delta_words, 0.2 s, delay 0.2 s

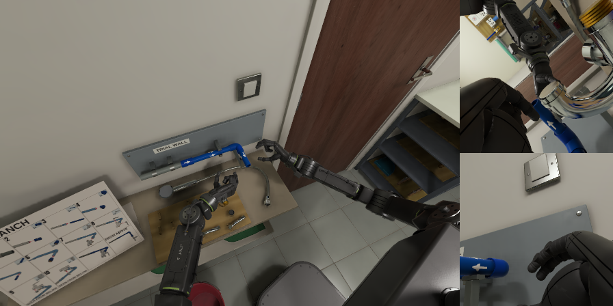R 105 681 498, -97 23 0, -18 -74 65, 36, tips 12 15 104, 20 64 105, 6 63 105, -9 34 55, -18 33 50. L -24 654 382, 3 5 100, -100 -4 4, 28, tips 13 -11 104, 13 -67 105, 5 -36 62, -8 -34 55, -18 -33 50. Base. Camera 826, -2 81 59, 100 2 0

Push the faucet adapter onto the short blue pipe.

R open 1t500499500i500500500m500500500r500500499l500500500 L left 16 down 13 near 13 tipnear 9 ccw 14 tipright 21 open 1t500500500i500500500m500500500l500500499 B500500500
